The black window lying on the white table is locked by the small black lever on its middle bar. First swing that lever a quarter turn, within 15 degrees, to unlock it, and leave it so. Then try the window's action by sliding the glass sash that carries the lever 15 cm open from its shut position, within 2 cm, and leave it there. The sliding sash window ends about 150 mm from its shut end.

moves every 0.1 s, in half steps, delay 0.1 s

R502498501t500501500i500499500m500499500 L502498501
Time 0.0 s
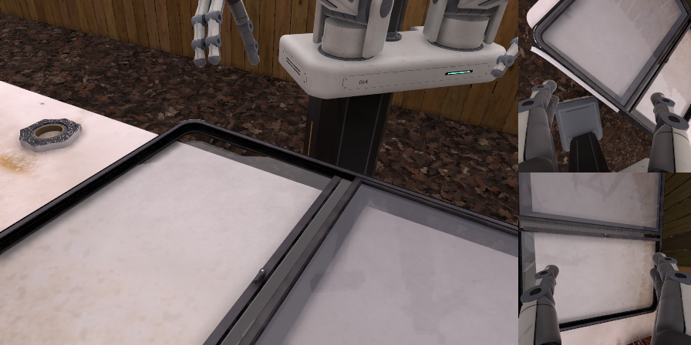C536 R493553400516590459457469415126t500425646i512574647m488574647e498510442 L622566411475590465405470492126t500575645i512426647m488426647e639521455

R501500498500502500500t500509500i500491500m500491500
R504506495498508499500t500512500i500488500m500488500
R504518488498516496500t500511499i500489499m500489499
R506530482499524494500t500508499i500490499m500490499
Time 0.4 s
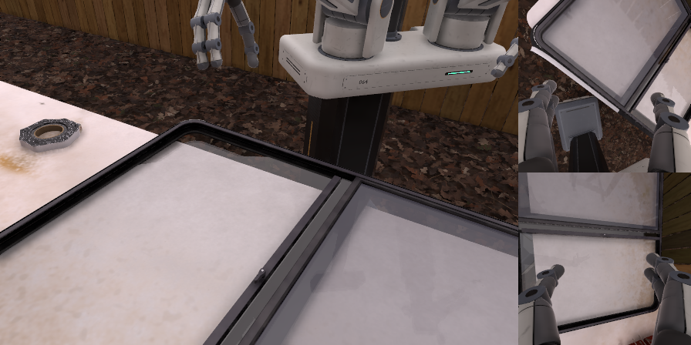C536 R494554399515589458454469417111t500435646i512563647m488563647e499511442 L622566411475590465405470492126t500575645i512426647m488426647e639521455

R507538473499532494500t500506500i500489500m500489500
R510544470498536493500t500506500i500488500m500488500
R510548470498538493500t500506500i500488500m500488500
R510550470499540492500t500507500i500495500m500495500
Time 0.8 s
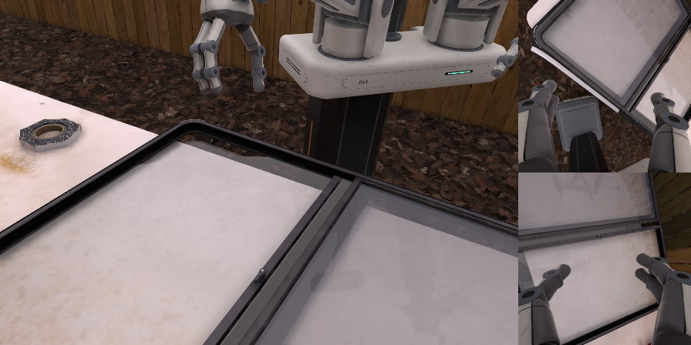C536 R495563393510588454435471430089t500444646i512550647m488550647e502518440 L622566411475590465405470492126t500575645i512426647m488426647e639521455

R508552469499540492500t500508500i500495500m500495500
R509554467496540492500t500509500i500496500m500496500
R508554469498538493500t500499500i500499500m500499500
R510556470498538493500t500505500i500492500m500492500
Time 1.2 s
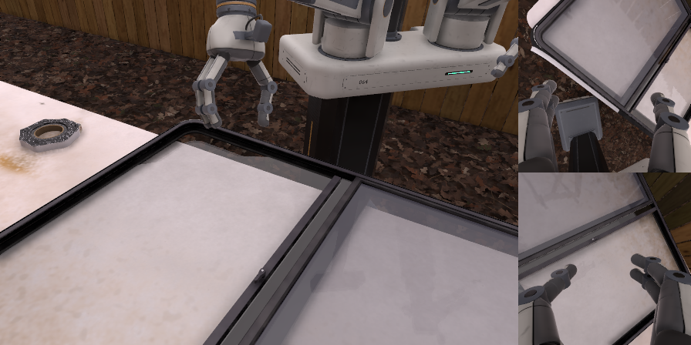C536 R496575386502587452416475452074t500453646i512544647m488544647e508527436 L622566411475590465405470492126t500575645i512426647m488426647e639521455

R510556470498538493500t500502500i500498500m500498500
R510558470498540493500t500504500
R509558467498540493500t500504500i500498500m500498500
R509560467497540490500t500502500i500501500m500501500
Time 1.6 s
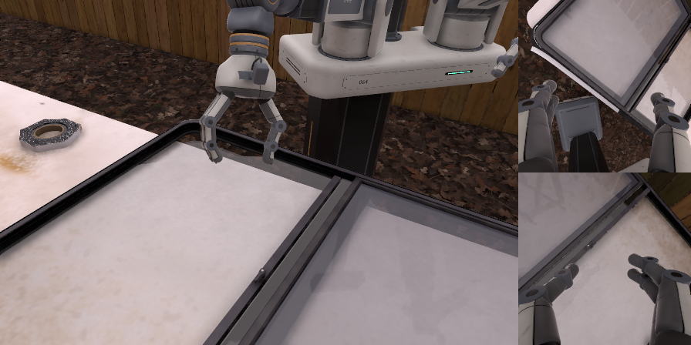C536 R498587380493587451405480477069t500455646i512541647m488541647e513537431 L622566411475590465405470492126t500575645i512426647m488426647e639521455

R509560467497538490500
R509562467498538493500i500502500m500502500
R508564469498538493500
R509564467498540493500
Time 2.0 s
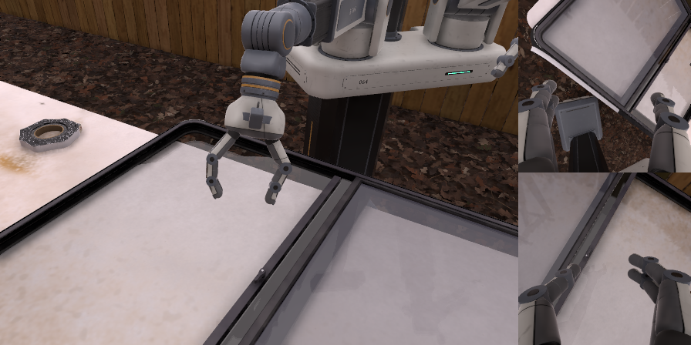C536 R499600372486587453401486504067t500457646i512541647m488541647e518548425 L622566411475590465405470492126t500575645i512426647m488426647e639521455

R508564469498538493500
R510562470498536493500
R509556474498532493500
R507548478498528493500
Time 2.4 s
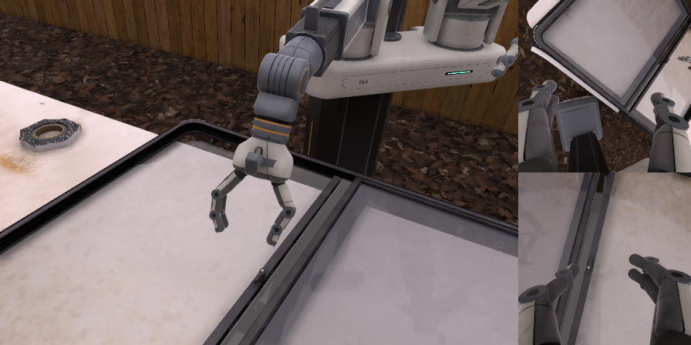C536 R500614366478587457405492530068t500457646i512542647m488542647e522559417 L622566411475590465405470492126t500575645i512426647m488426647e639521455

R505536484499522494500
R503524490500516497500
R502512494
hold
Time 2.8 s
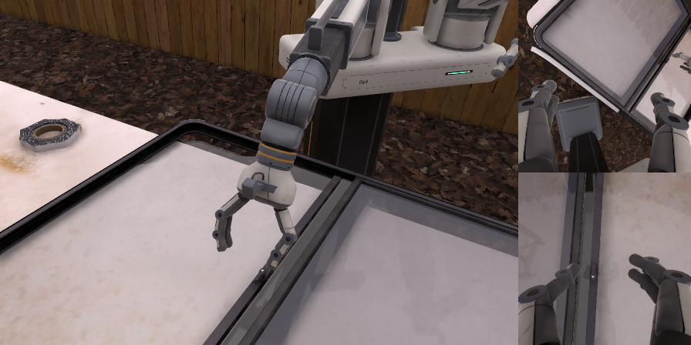C536 R501621362475588460410495544068t500457646i512542647m488542647e524565411 L622566411475590465405470492126t500575645i512426647m488426647e639521455

hold
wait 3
R502494504
hold
hold
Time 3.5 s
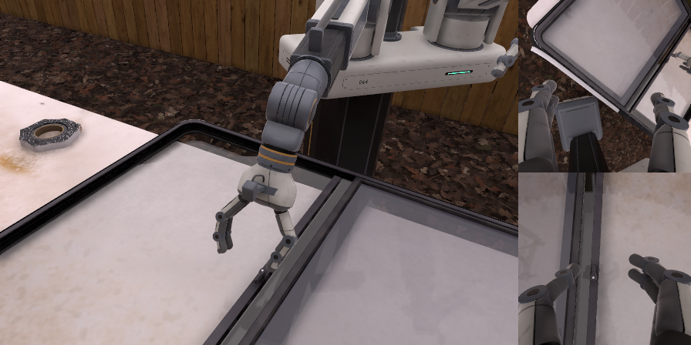C536 R501621362475588460410495544068t500457646i512542647m488542647e525566411 L622566411475590465405470492126t500575645i512426647m488426647e639521455

hold
R499510502
R496524502
R496538502
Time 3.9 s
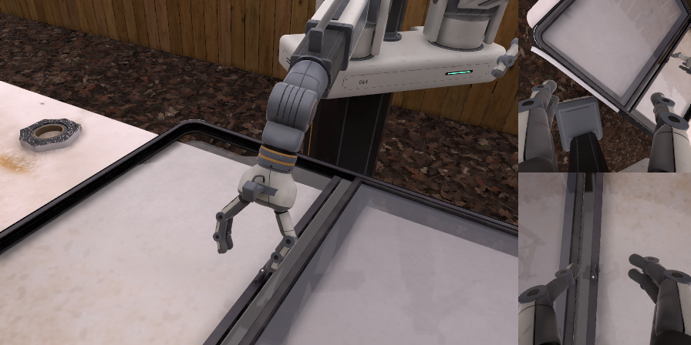C536 R501623362475588460410495544068t500457646i512542647m488542647e525566411 L622566411475590465405470492126t500575645i512426647m488426647e639521455

R496542502
R498538503
R498526503
R492514501
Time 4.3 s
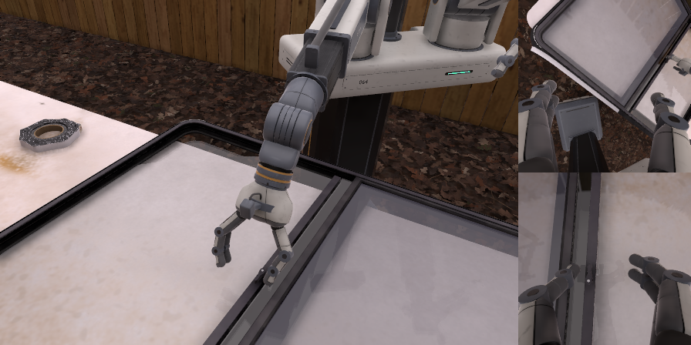C536 R500631362475588460410495544068t500457646i512542647m488542647e524573411 L622566411475590465405470492126t500575645i512426647m488426647e639521455

R483502500
R478498503
R477496508
R479496512
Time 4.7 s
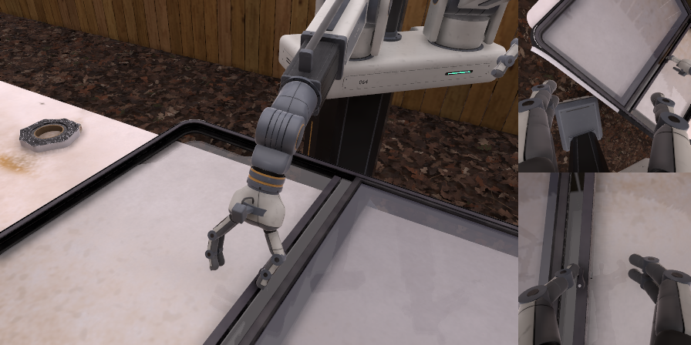C536 R497633363475588460410495544069t500456646i512542647m488542647e521575410 L622566411475590465405470492126t500575645i512426647m488426647e639521455

R482496514t500502500
R485498517
R487498521t500506500
R491498523t500510500
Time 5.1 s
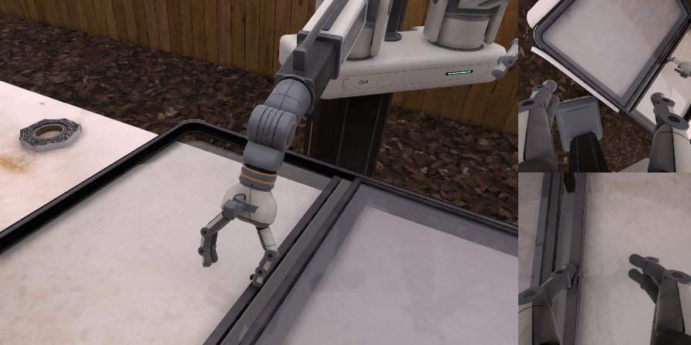C536 R494633364475588459410495544076t500449645i512542647m488542647e519575412 L622566411475590465405470492126t500575645i512426647m488426647e639521455

R493498522t500513500
R496498519t500517499
Rt500516499
hold
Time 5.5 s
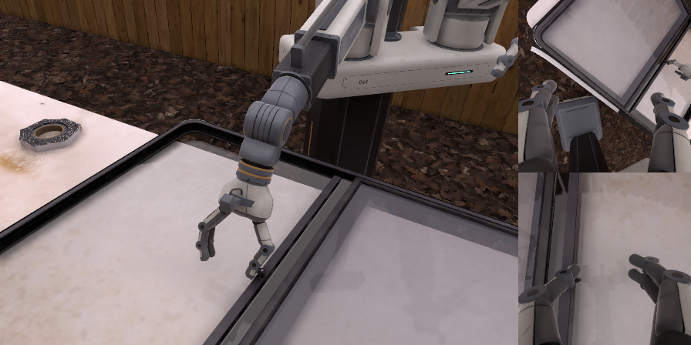C536 R492632367475588459410495544065t500460645i512542647m488542647e518575415 L622566411475590465405470492126t500575645i512426647m488426647e639521455

R500498503500500500500t500504500
R502498501t500501500
R505494494t500498500 L500498503
R510492483t500497501
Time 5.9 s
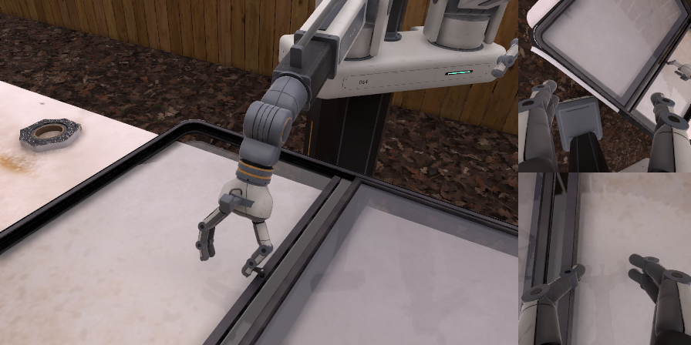C536 R493633367475588459411495544060t500464645i512542647m488542647e518575415 L622566411475590465405470492126t500575645i512426647m488426647e639521455

R520492473500498500500t500495501
R531494471t500495501
R532502476500498500500t500496500
R525512483500498500500t500497500
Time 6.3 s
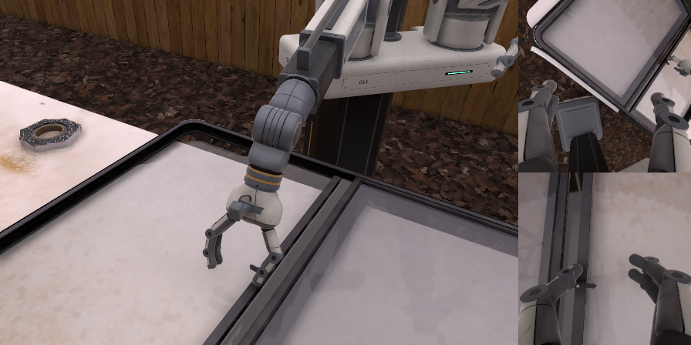C536 R497632362476588459410495544065t500459646i512542647m488542647e520574411 L622566411475590465405470492126t500575645i512426647m488426647e638521455

R510520493
R500520500
R491514508
R482504514
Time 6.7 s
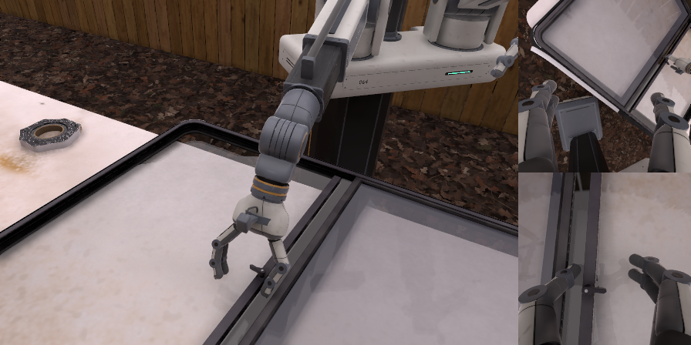C536 R499636360476588459410495543067t500457646i512542647m488542647e522578409 L622566411475590465405470492126t500575645i512426647m488426647e638521455

R468500524500502500500
R455500531502504501500
R440500541502506501500t500507500
R429500550502508501500t500515500
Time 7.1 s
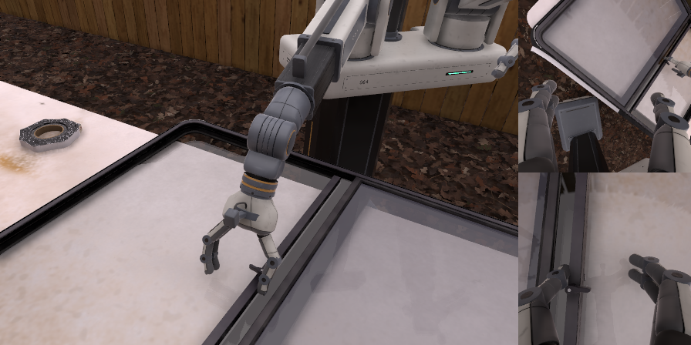C536 R494636364476588459410496544082t500442645i512542647m488542647e519578411 L622567411474590465405470492126t500575645i512426647m488426647e639521455

R425500554502508501500t500521501 L498496503
R427500553500508503500t500524500
R428498551500506503500t500526500
R429498550502506501500t500527499
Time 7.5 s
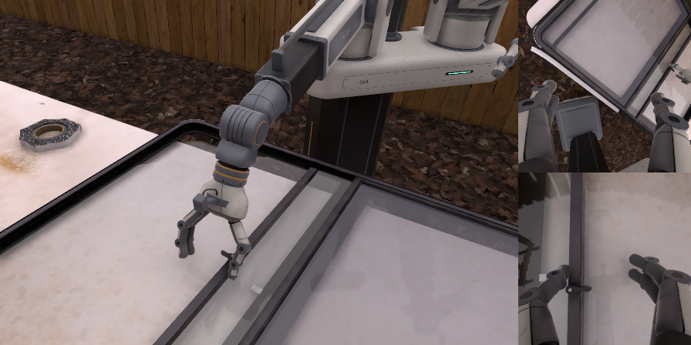C536 R480636373474588460413496549079t500445645i512542647m488542647e509578418 L622567411474590465405470492126t500575645i512426647m488426647e639521455

R434500546503506502500t500527499
R443498540503506502500t500525498
R458500531t500523498
R469500522502502501500
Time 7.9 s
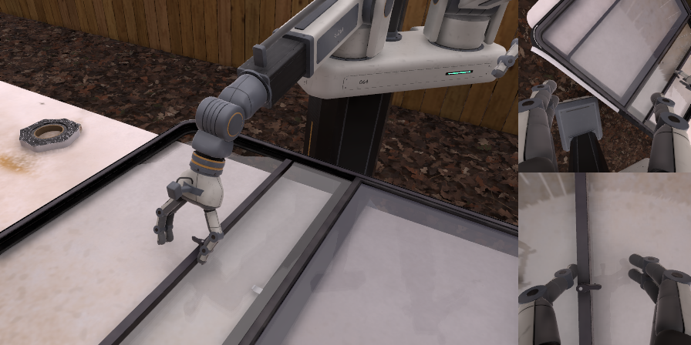C536 R469636380472588462415496552068t500457646i512542647m488542647e501578423 L622566411474590465405470492126t500575645i512426647m488426647e639521455

R481500516
hold
Rt500516497
Rt500515497
R494498508t500512498i500503500m500503500
R498494506t500502500i500511500m500511500
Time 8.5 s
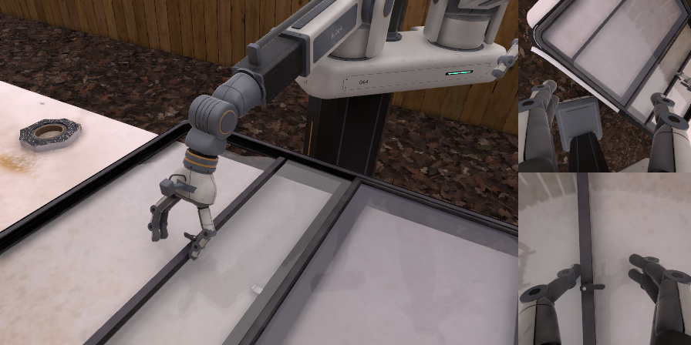C536 R467636381473588462415497553065t500460645i512542647m488542647e498578425 L622567411475590465405470492126t500575645i512426647m488426647e639521455

R502486504t500489502i500519500m500519500
R506466505t500477502i500523500m500523500
R512448507t500472500i500519500m500519500
R518432516t500479499
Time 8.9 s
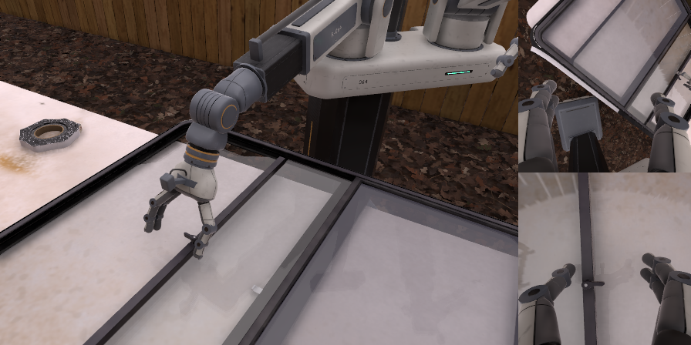C536 R468632382472588462415496553102t500444648i512563647m488563647e499576425 L621566411475590465405470492126t500575645i512426647m488426647e638521455

R523420527t500488499i500508500m500508500 L500498503
R527414537t500492498i500504500m500504500
R531414542t500496499
R530422544 L502498501
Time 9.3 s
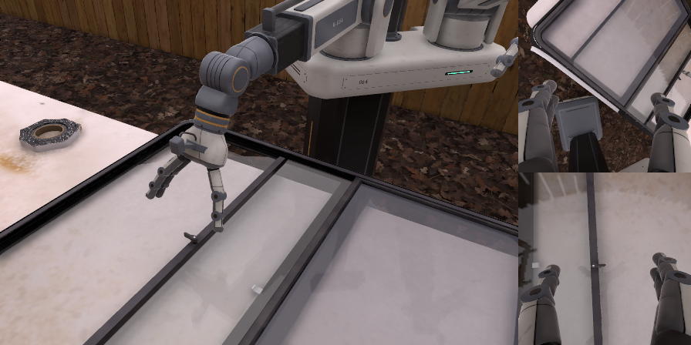C536 R473617387472588462415495553126t500426646i512574647m488574647e504563430 L621566411475590465405470492126t500575645i512426647m488426647e638521455

R527434545500502500500
R522452538
R515468526
R508484513
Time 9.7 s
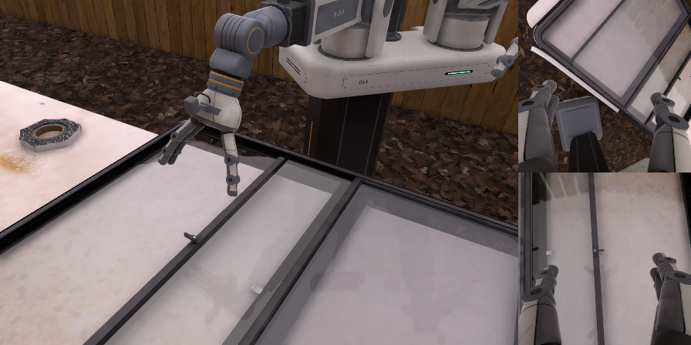C536 R478605396471588462416495554126t500425646i512574647m488574647e510553438 L622566411475590465405470492126t500575645i512426647m488426647e639521455

hold
hold
hold
hold
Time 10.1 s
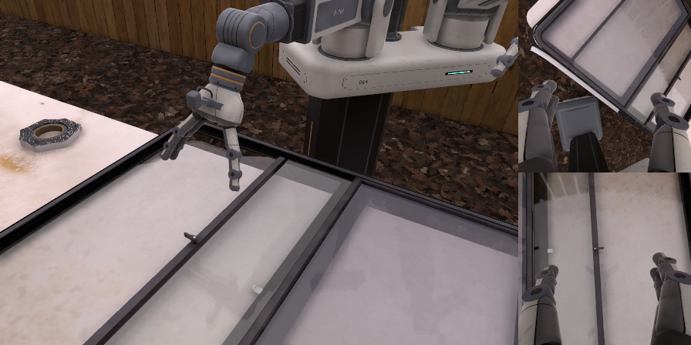C536 R479604396471588463416495553126t500425646i512574647m488574647e510552440 L622566411475590465405470492126t500575645i512426647m488426647e639521455

hold
hold
hold
hold
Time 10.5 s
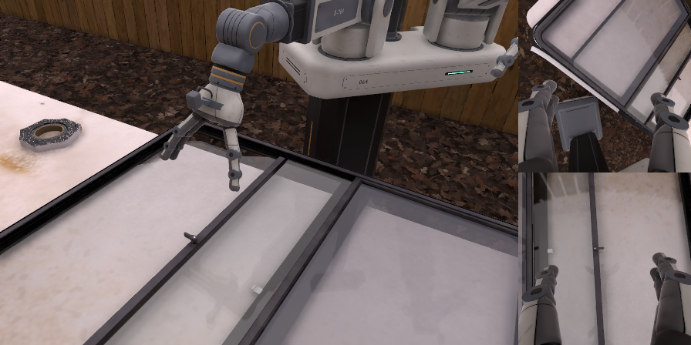C536 R479604396471588463416495553126t500425646i512574647m488574647e510552440 L622566411475590465405470492126t500575645i512426647m488426647e639521455

hold
hold
hold
hold
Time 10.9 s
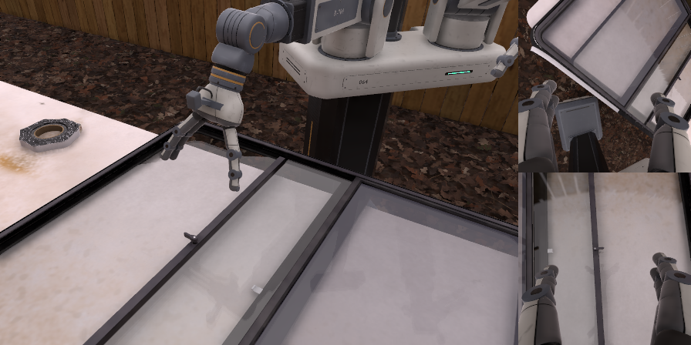C536 R479604396471588463416495553126t500425646i512574647m488574647e510552440 L622566411475590465405470492126t500575645i512426647m488426647e639521455

done
